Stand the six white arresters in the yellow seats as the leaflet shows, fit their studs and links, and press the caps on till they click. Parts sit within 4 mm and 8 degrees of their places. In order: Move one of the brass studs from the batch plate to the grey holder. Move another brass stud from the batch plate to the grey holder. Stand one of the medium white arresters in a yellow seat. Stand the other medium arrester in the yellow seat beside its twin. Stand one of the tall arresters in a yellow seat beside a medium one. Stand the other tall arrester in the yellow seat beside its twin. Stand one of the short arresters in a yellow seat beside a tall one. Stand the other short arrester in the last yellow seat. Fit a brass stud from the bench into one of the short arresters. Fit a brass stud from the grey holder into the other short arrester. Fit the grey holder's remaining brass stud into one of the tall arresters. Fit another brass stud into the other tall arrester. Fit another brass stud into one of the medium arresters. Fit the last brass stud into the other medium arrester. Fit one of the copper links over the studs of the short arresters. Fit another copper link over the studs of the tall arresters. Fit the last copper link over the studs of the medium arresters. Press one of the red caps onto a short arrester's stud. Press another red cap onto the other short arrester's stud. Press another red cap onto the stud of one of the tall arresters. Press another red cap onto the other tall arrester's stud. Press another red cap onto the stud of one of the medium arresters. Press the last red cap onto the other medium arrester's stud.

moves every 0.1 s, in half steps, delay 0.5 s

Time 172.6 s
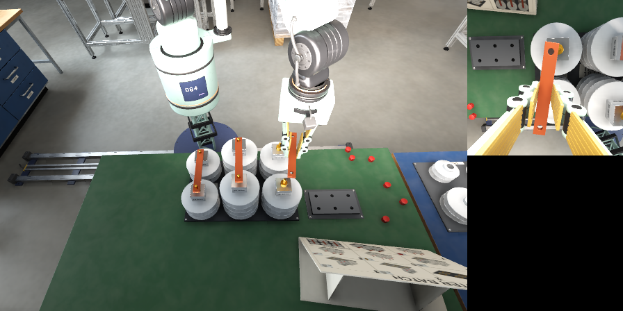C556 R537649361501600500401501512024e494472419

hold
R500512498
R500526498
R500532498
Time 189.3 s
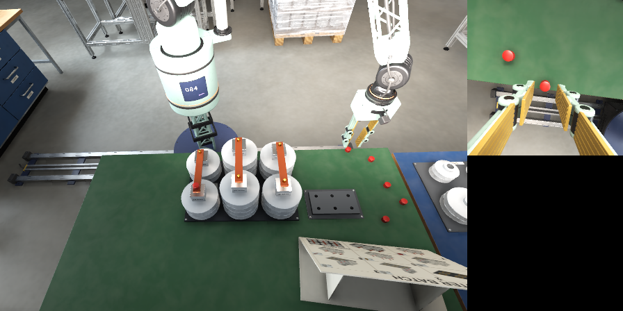C556 R613696405500600500400500500042e555514437

hold
hold
R500500500500500500460
R500500500500500500460
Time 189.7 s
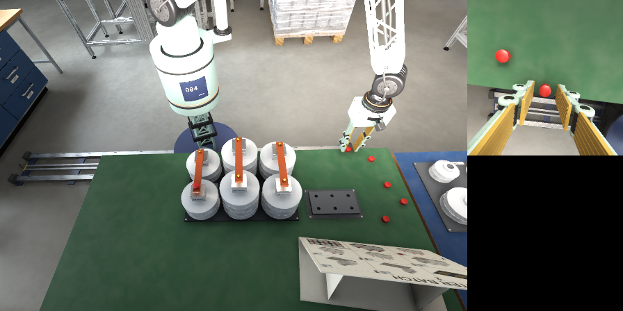C556 R613705405499600500400499500042e558521435

R500500500500500500460
R500500500500500500464
hold
hold
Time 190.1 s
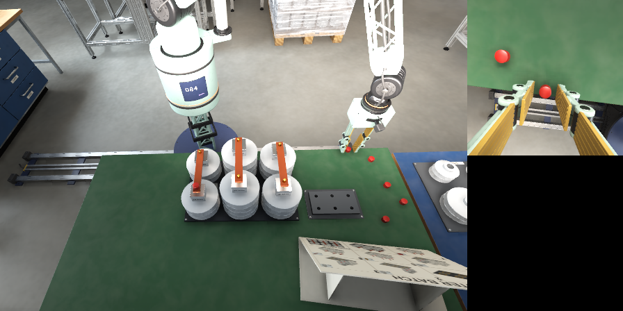C556 R613706405500600500400500500042e559521435

R500496500
R496468499
R489438498
R468412495
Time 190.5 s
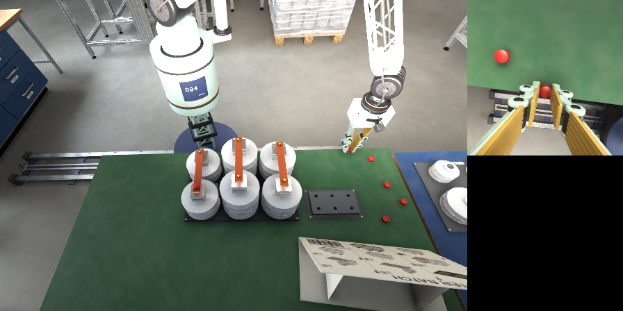C556 R613706405500600500400500500021e559521435

R447410491
R425418486
R410430483
R402446481
R398452482
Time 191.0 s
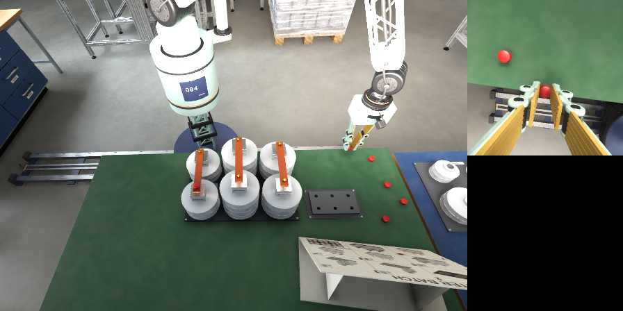C556 R612699405501600499400501500021e556516436

R395456480
R393456481
R391456481
R391458481
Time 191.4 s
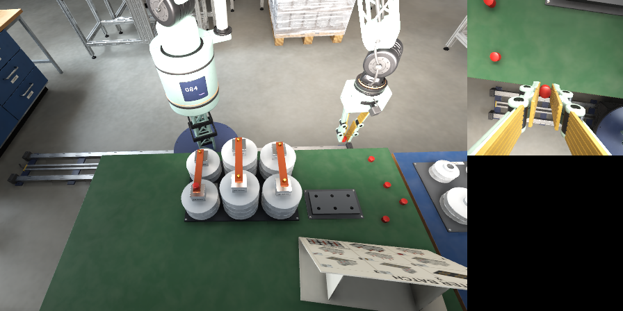C556 R598682402502600499400502500021e543498436

R393458481
R393458481
R393456481
R391456481
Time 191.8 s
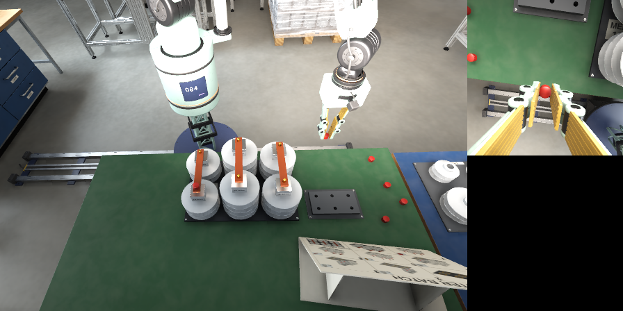C556 R577673398502600499400502500021e528485434

R393456481
R393458481
R393458481
R393458479
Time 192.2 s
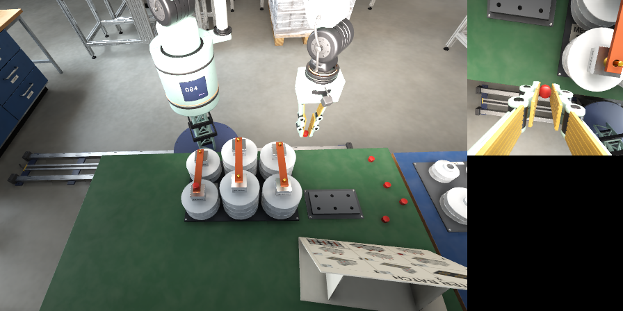C556 R555664394502600499400502500021e512474432

R391458481
R391460481
R389466480
R387474480
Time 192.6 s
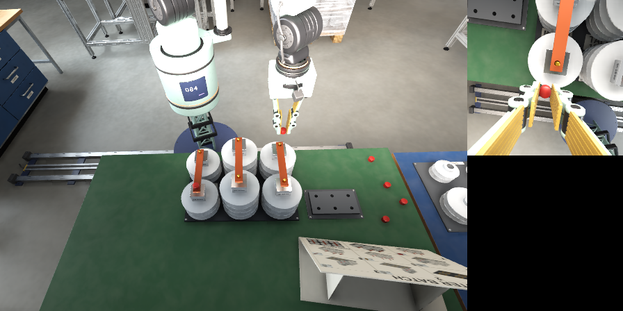C556 R532654391502600500400502500021e495465432

R387486478
R387498478
R387508478
R391512479
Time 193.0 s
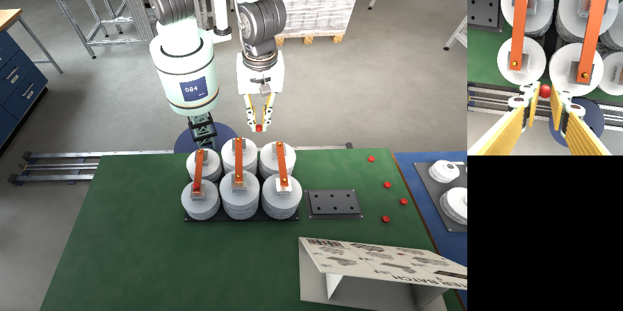C556 R510645387502600500400502500021e478457434

R402514483
R417514486
R434516488
R449518491
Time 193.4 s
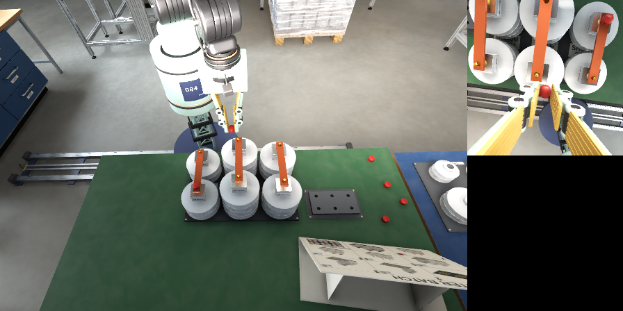C556 R487642382502600500400502499021e463453433

R468518493
R485514495
R496508499
hold
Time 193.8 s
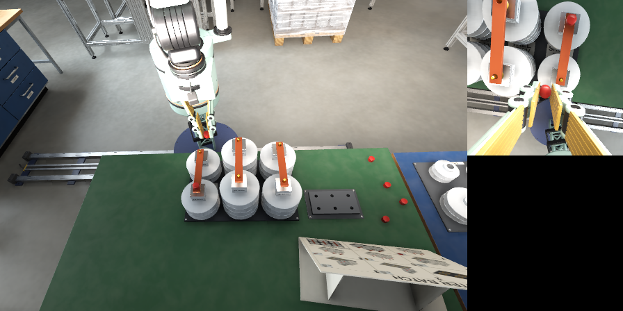C556 R467644379502600500400502500021e452453428

hold
hold
R500524500
R500546500
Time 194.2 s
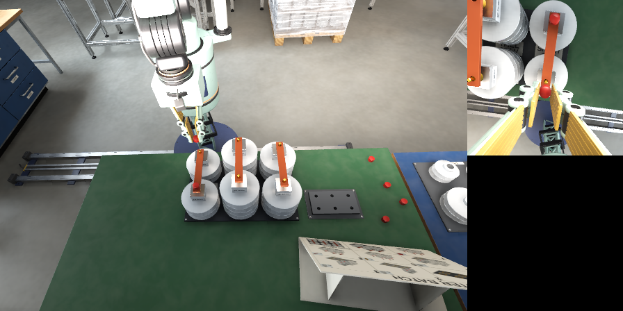C556 R459648377501600500400501500021e449455424

R500558498
R500548500
R500542500
R500540500
